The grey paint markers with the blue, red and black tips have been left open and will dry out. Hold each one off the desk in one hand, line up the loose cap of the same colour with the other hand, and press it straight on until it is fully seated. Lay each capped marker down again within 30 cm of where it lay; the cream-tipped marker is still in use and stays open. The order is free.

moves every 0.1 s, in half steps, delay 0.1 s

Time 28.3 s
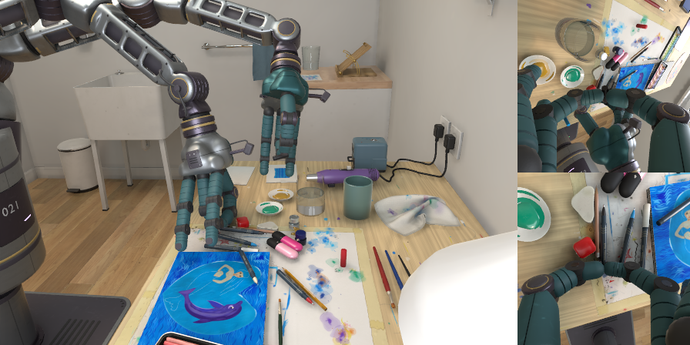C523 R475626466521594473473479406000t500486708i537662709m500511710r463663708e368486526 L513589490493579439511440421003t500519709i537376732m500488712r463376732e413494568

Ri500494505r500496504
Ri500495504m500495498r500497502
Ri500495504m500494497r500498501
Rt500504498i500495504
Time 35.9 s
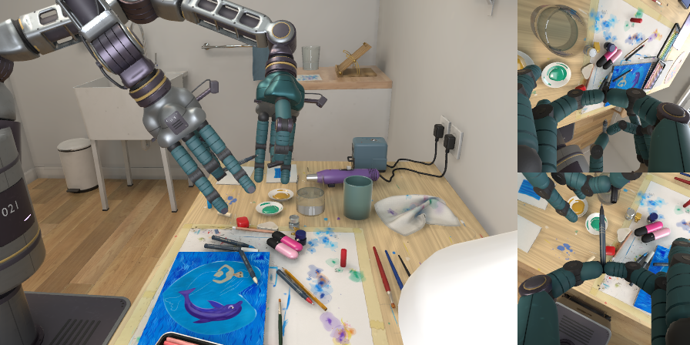C523 R473591471548585520532504405002t500483708i537635729m500513711r463622733e359433473 L509589479493579439511440421003t500520709i537376732m500488710r463376732e412490566

R500500500498506510500m500491494r500502499 L486480507
R497500499498506510500t500507496m500489494 L486480507
R497498499499504507500t500508495m500487492 L488482504
R498498496t500509494m500486491 L493488499
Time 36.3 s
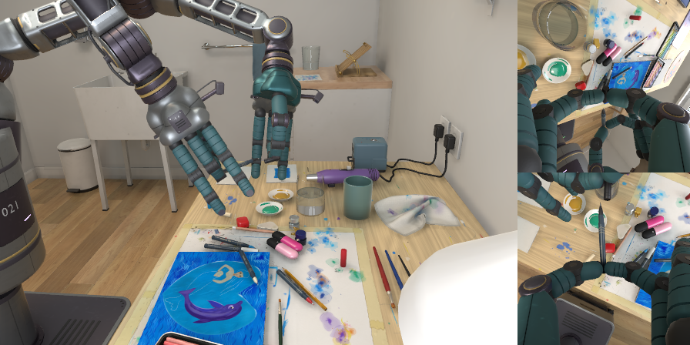C523 R473592470543589517528505404002t500483708i537637727m500513711r463624732e360436480 L507586481493579439511440421003t500520709i537376732m500488710r463376732e411486569

Rt500510494m500484490
hold
Rt500507496i500503498m500489494r500498501
Rt500505497m500492495
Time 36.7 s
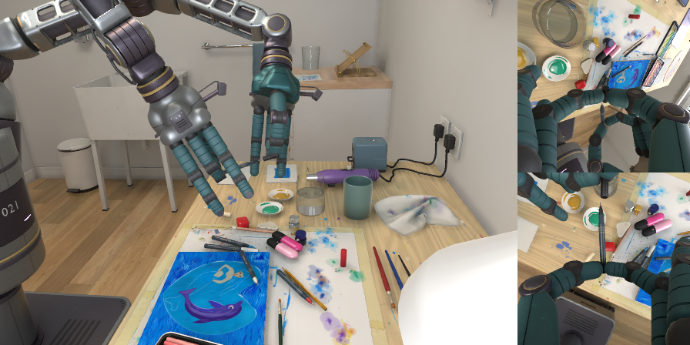C523 R473592470542589517528505404001t500483708i537637727m500513711r463624732e360436480 L507585481493579439511440421003t500520709i537376732m500488710r463376732e411486569

R497496499500502500500i500504497r500499501
R496494502499504503500 L496496500
R496494504500508504500r500501500 L494498501
R496492504500510504500t500506496i500506496m500490494 L493498504
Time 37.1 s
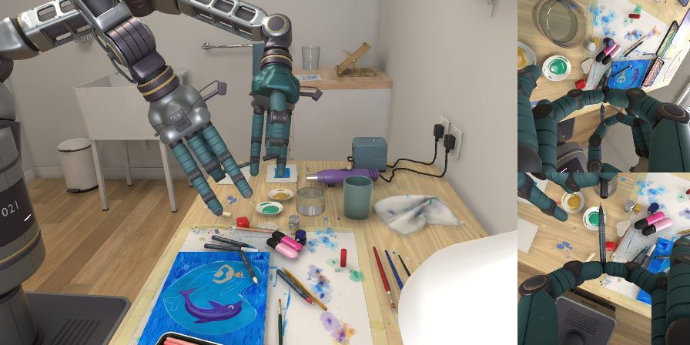C523 R473592471541590516525506403002t500483708i537635729m500513711r463623733e359437483 L507585481493579439511440421003t500520709i537376732m500488710r463376732e410486569

R496494504501510502500t500507496m500488493r500501499
Rt500509495m500486492 L496496500
R497498499500502500500t500510494m500484490
Rt500509494m500485490
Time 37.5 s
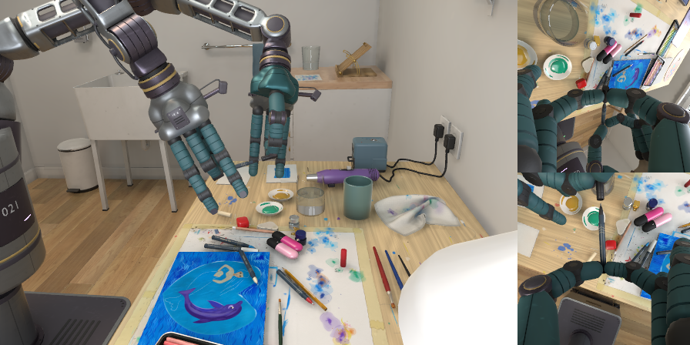C523 R473592472541590514520506402001t500483708i537636728m500513711r463624732e358438486 L506586481493579439511440421003t500520709i537376732m500488710r463376732e410485570

Rt500506496i500505497m500490494r500498501
Rt500505497m500492495
Rr500499501
Ri500503498 L496496497t500488492i500498499m500516491r500498499
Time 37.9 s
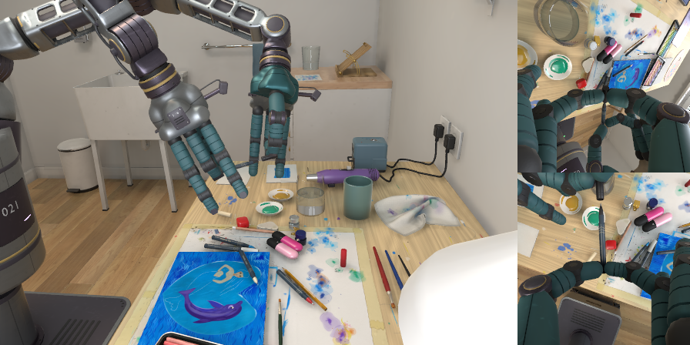C523 R473592472541590514520506402002t500483708i537640726m500513711r463622733e358438487 L506586482493579439511440421003t500520709i537376732m500488710r463376732e410485570

L494496496t500487491i500499500m500518489r500499500
L489498496t500486491m500519489
L484498495
Ri500503498r500501499 L477500494i500501500r500501500
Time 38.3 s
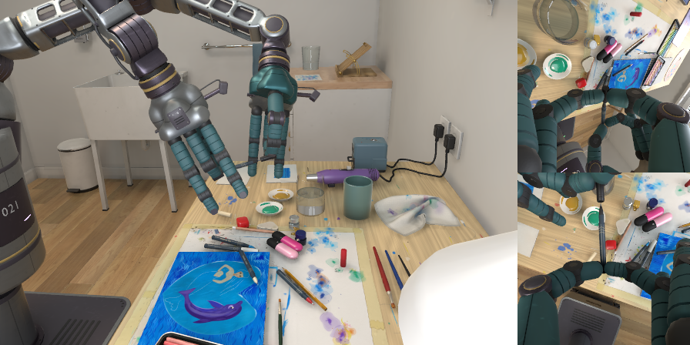C523 R473592472541590514520506402002t500483708i537639726m500513711r463623733e358438487 L504586481493579439511440421003t500520709i537375732m500488711r463375732e410484570

L471500492
L470502493
L470500495
L478500496
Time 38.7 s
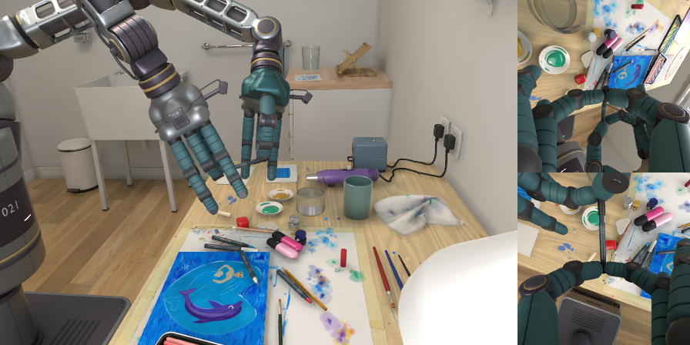C523 R473592472541590514520506402002t500483708i537639726m500513711r463624732e358438487 L499587480493579439511440421003t500520709i537376732m500488711r463376732e407480573

L485500497
L491498496
L491496496
R499494498t500506497m500489494 L489496496
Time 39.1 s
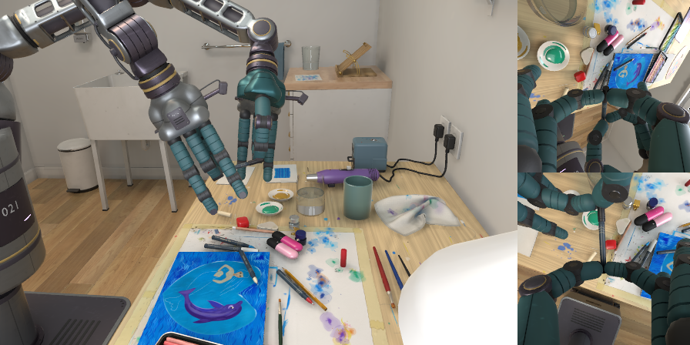C523 R473592472541590514520506402002t500483708i537639726m500513711r463624732e358438486 L498587479493579439511440421003t500520709i537376732m500488711r463376732e407479574

Rt500507496m500488492 L487498496
Rt500508495m500486491 L485500497
Rt500509495m500484490 L484500495
Rt500511494m500482489 L483500493
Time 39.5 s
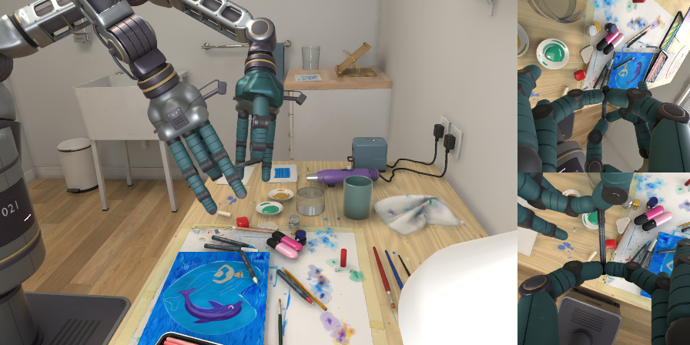C523 R472592472541590514520506402002t500483708i537639726m500513711r463624732e358437486 L496587479494579439511440421003t500520709i537376732m500488711r463376732e406478574

Rm500481488 L481500494
L483500493
hold
hold
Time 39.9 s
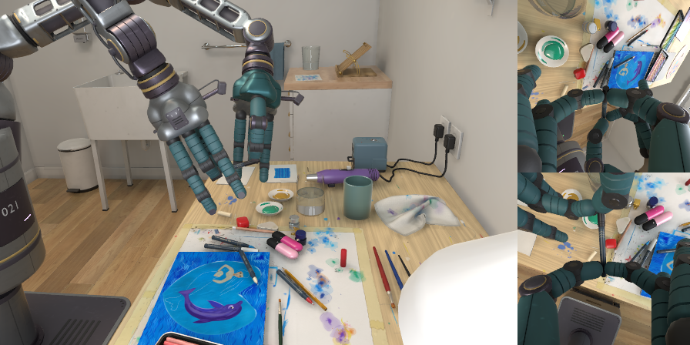C523 R472592472541590514520506402002t500483708i537639726m500513711r463624732e358437486 L495588479493579439511440421003t500520709i537376732m500488711r463376732e405477575

hold
hold
L496498497
L502496499
L506496499
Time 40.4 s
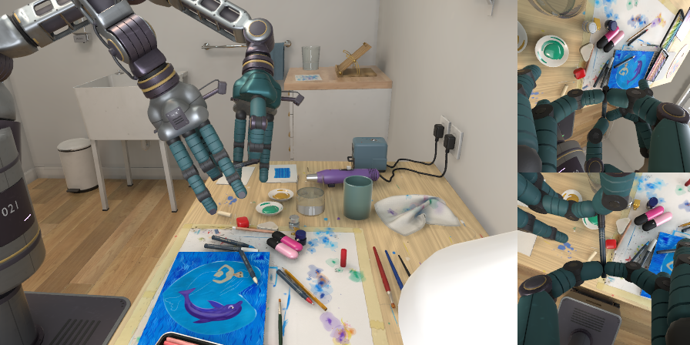C523 R472591472541590514520506402002t500483708i537639726m500513711r463624732e358437486 L495587479493579439511440421003t500520709i537376732m500488711r463376732e406478574

L506496499m500518490
Rt500510494m500483489
Rm500482489
Rt500511494m500481488
hold
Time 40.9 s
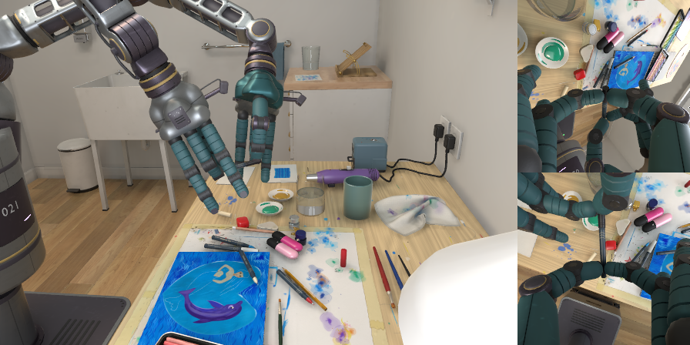C523 R473591472541590514520506402001t500483708i537639726m500513711r463624732e358438487 L496588479493579439511440421003t500519709i537376732m500488711r463376732e406478574

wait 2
L497496499t500489493m500514493
Lt500496498m500505498
L497494499t500501500m500499500
L505488506t500502500
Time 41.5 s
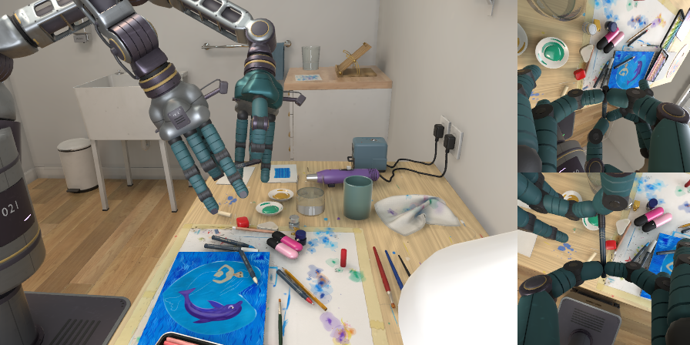C523 R473591472541590514520506402001t500483708i537639726m500513711r463624732e358438487 L496588479493579439511440421003t500520710i537376732m500488711r463376732e406478574

R496498497500500500500 L515480512501500497500t500503500m500497500
R496500496498496501500 L525472523499506489500t500503500m500497500
R491506491496492500500t500510493m500484489 L524470526495514480500t500505500i500489495m500492500r500489495e501518524
R481520480490480498500t500509494i500502499m500487492r500499501 L506484529492522471500t500509499i500475486m500488500r500475486
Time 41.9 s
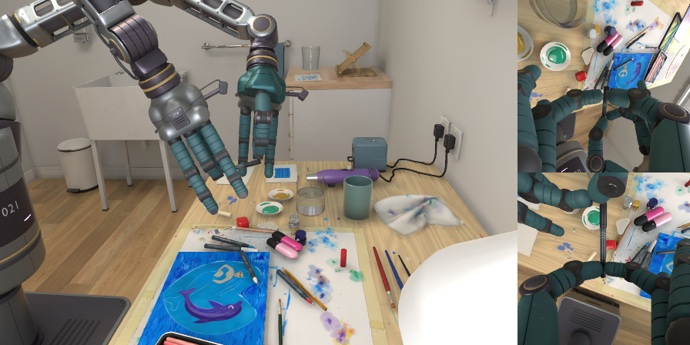C523 R472592471540591514522506403001t500483709i537639726m500512710r463624732e359438486 L500584483495579439506439421008t500522710i537376732m500486711r463376732e405478576

R469536469486466498500t500510493m500485491 L480502528490528462500t500506499i500473485r500473485
R461544459483458497500t500512492m500484491 L458516523490530458500i500475484r500475484
R456548457480454497500i500501499m500483490r500501500 L449520524488530459500t500500499i500483487r500483487
R457550459479454497500t500512491e530508444 L445522524488530459500i500490491r500490491
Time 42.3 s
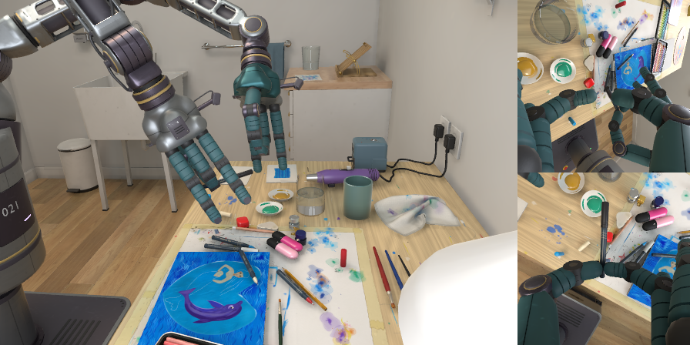C523 R466600465538591513545494411001t500483709i537641725m500512710r463623733e363436474 L496585488504576435472438427026t500529708i537344714m500475711r463344714e398477592

R458552461479454499500e532514452 L446522527488532459500i500495495r500495495
R462556465479454499500i500497502 L444524526486532460500
R465558466479454499500 L446526525487532462500i500493494r500493494
R469560471482462500500 L447526524487532462500e467582591
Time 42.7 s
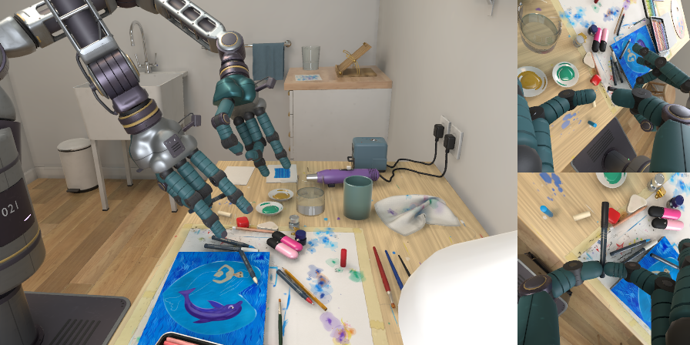C523 R459613458536593511573480434001t500483709i537640725m500512710r463625732e369438461 L486590493511569428438448441026t500528708i537342713m500474711r463342713e389483611

R473558473487470500500 L446524523487532462500i500494494r500494494
R479550481493482499500t500513491i500500499m500484491e536528426 L447526524487534462500r500496496
R487536487e528524450 L449524524486534460500i500497497r500496497
R490522494500498500500i500499500e520520490 L451526523485532461500i500494494r500494494
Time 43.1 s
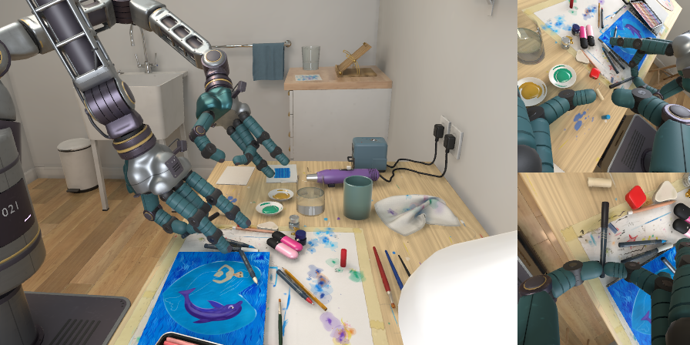C523 R454624453534594509583474451001t500483709i537637727m500512710r463625732e375443447 L476596498513560421413469462026t500528708i537341711m500474711r463340711e381499628

R494512501t500511492i500494503m500486492r500499500e514516515 L452530524485532463500i500494494
Rt500510493i500492504m500488494r500498500e509510513 L458536519487532462500i500496496r500496496
R496500497t500507495i500492504m500493497r500497501 L466540513487532462500r500497497
Ri500494503m500494498r500499500 L471546510488530463500i500496496
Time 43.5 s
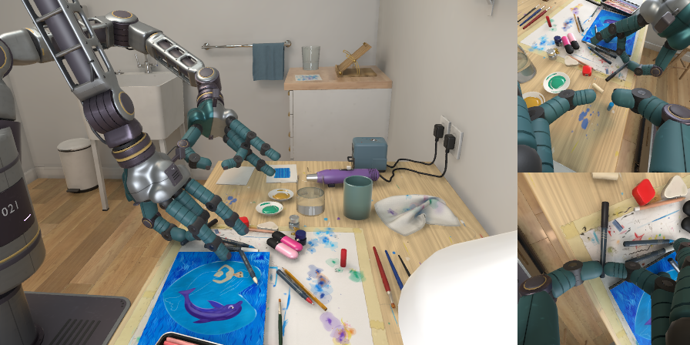C523 R454627453534594509584474452001t500483709i537631729m500512710r463623733e376444449 L467602503511550414401496485026t500528708i537342712m500474711r463340710e372522639

Ri500495502m500494497 L478546509490528467500i500496496
R497498499t500507494m500492495r500501500 L483534506493520477500i500496496
Rt500508494i500497501m500489493 L487520502495512487500i500496496
Rt500505496i500497501m500492496 L493506499499504494500i500496496
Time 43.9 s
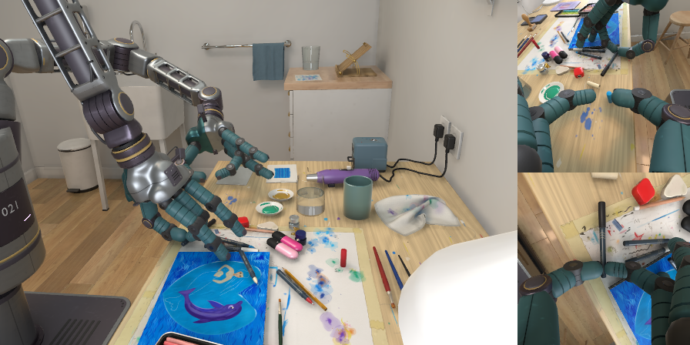C523 R454627453534594509584474452002t500484708i537625732m500514711r463623733e376444449 L463611505505542410402517502026t500528708i537344714m500474711r463341711e369540641

Ri500498500 Li500496497
Ri500499500m500492495 Li500496496
hold
Li500494494
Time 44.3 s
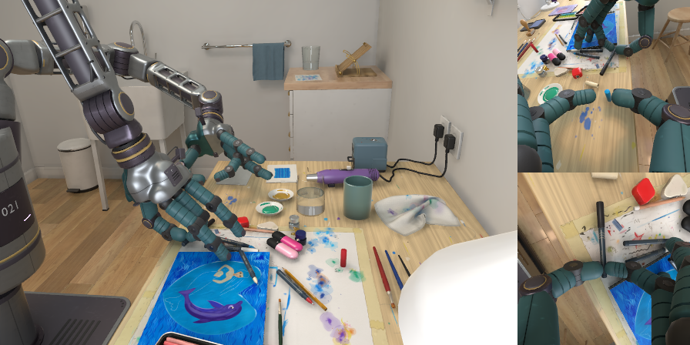C523 R454627453534594509584474452002t500484707i537623732m500514712r463624733e376444449 L462612505505542410402519503026t500528708i537345715m500474711r463341711e368540641

Li500494495
R497500499t500506497i500501500m500490494
Rt500505497m500491495
Li500494494
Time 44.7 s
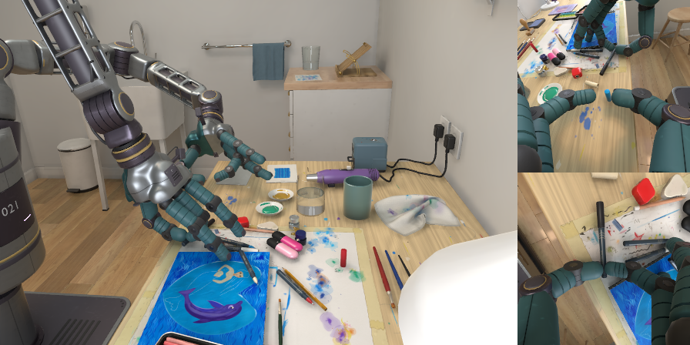C523 R454627453534594509584474452002t500484707i537624732m500514711r463624733e376444449 L462611505505542410402519503026t500528708i537345714m500474711r463341711e369540641

Rt500506496m500488493 Li500494494
R495500498t500508496m500487492
Li500496497
Rt500504498m500493496 L498500496
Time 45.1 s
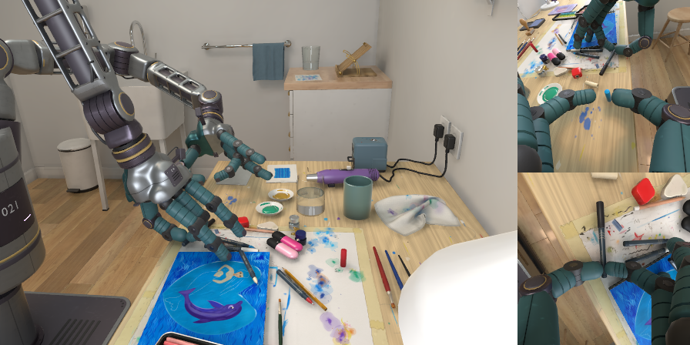C523 R454627453534594509584474452002t500484707i537625732m500514711r463624733e376444450 L462612505505542410402519503026t500528708i537345715m500474711r463341711e369540641

Rt500500499m500499500 L499508494
Rt500499500m500501500 L498518487i500494494
Rt500498500m500502500 L499528480i500494494
Rt500497500m500503500 L500532478502502499500i500494494
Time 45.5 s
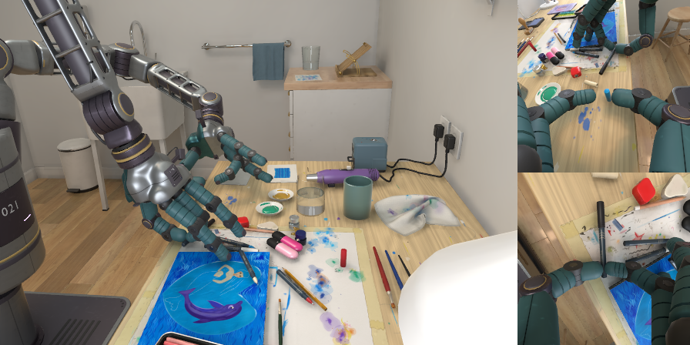C523 R454627453534594509584474452002t500483707i537625732m500514711r463624733e376445450 L462615503505542410402519503026t500528708i537342712m500474711r463341711e370543639

Rt500496500m500504500 L500530478i500494494e514528484
R497494499t500495500i500516492m500505500r500514492 L497520481t500495500i500493494m500506499
R497488499i500525486m500504499r500520489e499500503 L498512487
R496476497502502499500i500526485r500535478e492492511 L499504494i500493494
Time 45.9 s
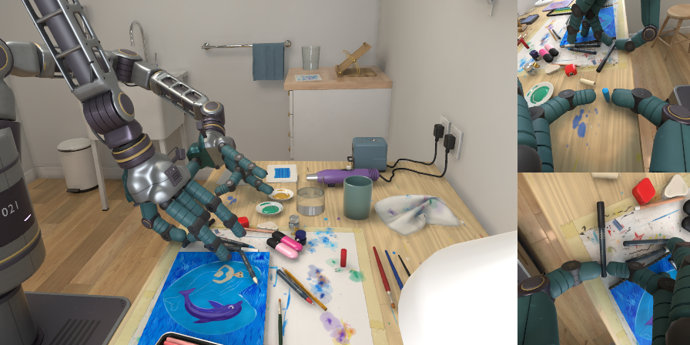C523 R454626453534594509584474452011t500479707i537632729m500519711r463630729e375444449 L463621499504543410402519505021t500526708i537341712m500477711r463341711e372547637

R497468499502506499500i500521486e486486525 L498500496t500496500m500505500
R500462500501516502500i500516488r500518487e482484545 Lm500504500
R504466503501528502500i500511491r500507494e483492576 Lt500497500m500505500
R508474503503540501500i500506494r500504496e487504607 Lt500496500m500505500
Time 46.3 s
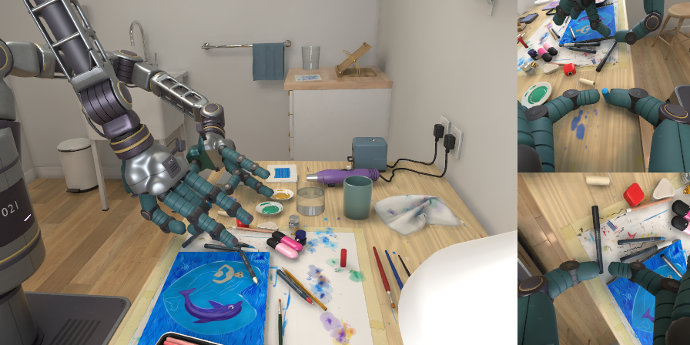C523 R455620453535593508580475445014t500478707i537659711m500520711r463661709e371440456 L463622498504543410402519504011t500522708i537336707m500483710r463341711e372547637

R513486503503548501500i500503497 Lt500496500m500505500
R520492503500552500500i500502498 Lt500496500m500505501
R521498503500552500500 Lt500495499m500505500
R524498503499552498500i500506494 L497494499t500499499m500502499
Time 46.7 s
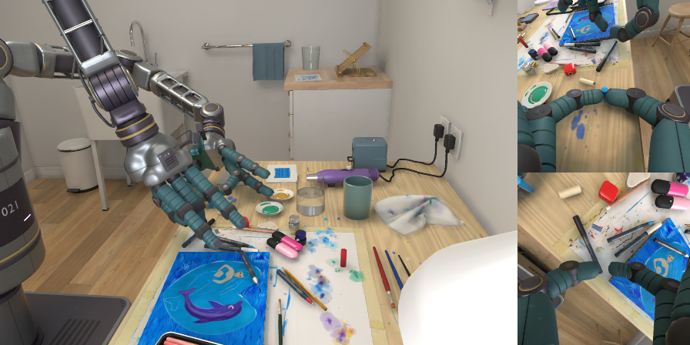C523 R458617453535594498556478420014t500477707i537660711m500520711r463664707e368445483 L463622498504543410402519504004t500519709i537336707m500487712r463341711e372547637

R526498503499552498500 L497488499t500497497i500504503m500506495r500499499
R526498503499552498500e486602653 L496472502501498502500t500495495i500509508m500511492r500505504
R526498503499552498500i500506494e486610637 L498454505500494509500t500493496i500511509r500509507
R524502503499552498500i500506494e490610613 L501442506500488518500t500492496i500510508m500511494r500510508
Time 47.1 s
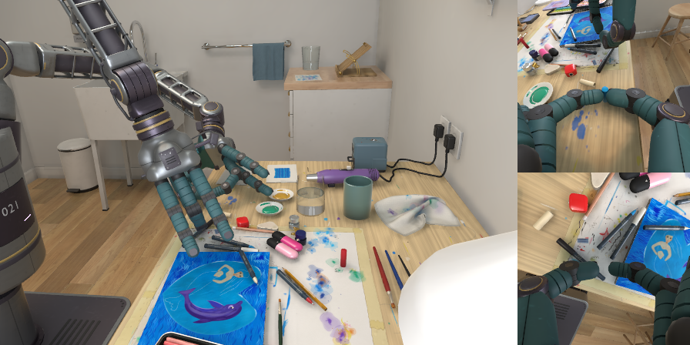C523 R463617453531594487521480404014t500477707i537660711m500520711r463664707e365463512 L463618499505543410402518503003t500520708i537341711m500488710r463346715e372543638

R523506502499552498500e497606587 L508438507500484527500i500510508r500507505
R521514501499550498500 L519444502498480537500t500492495i500510507r500504502
R518520500499546498500 L533456499499476543500i500511507r500503502
R518522500499538498500 L544464493498474546500i500507505r500505503
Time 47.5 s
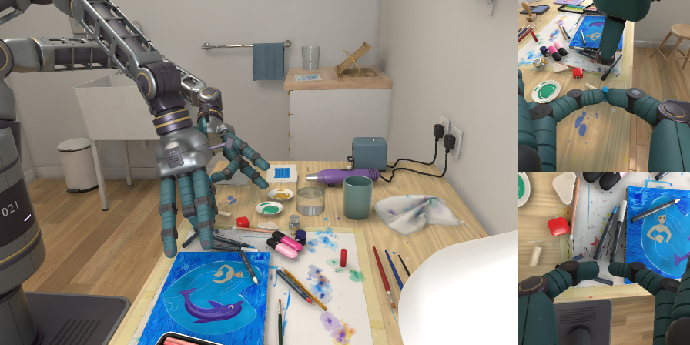C523 R467619453523594477483481403014t500477707i537660711m500520711r463664707e366483526 L466607500507544411401495490003t500519709i537354721m500488710r463357723e374529638

R515520499501526497500 L550466493498474544500i500508505r500507504
R511514499501514497500 L550468493499472543500i500507504r500505503
R504506498 L550470493500472545500i500501501r500505502
R500500500499500498500 L552468492500472545500i500502501r500505502
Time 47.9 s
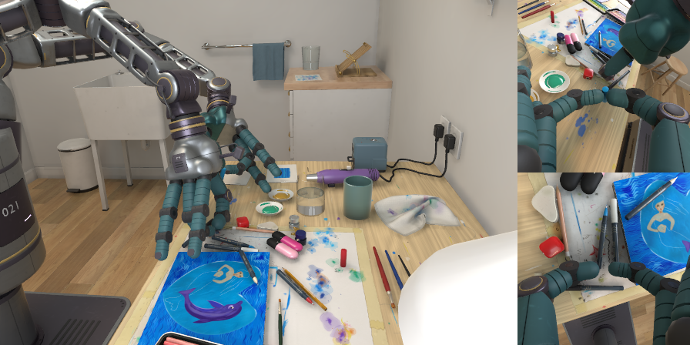C523 R470623454519594473466481408014t500477707i537660711m500520711r463664707e368491528 L476601499509546412412462471003t500519709i537364728m500488710r463363727e382517631

L553470493500472545500e536462460
L553470493501472542500i500498498r500506503
L553470493501472542500r500507503
L551468490501472542500
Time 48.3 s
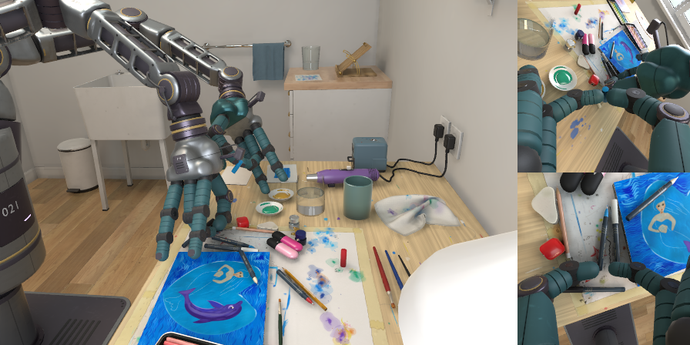C523 R471624454520594473466481408014t500477707i537660711m500520711r463664707e367491529 L488595498510549413437436456003t500519709i537370731m500488710r463369730e389508622

L552468492501470542500
L552468492501470542500r500503501
L552468492501472542500
L552468492501472542500
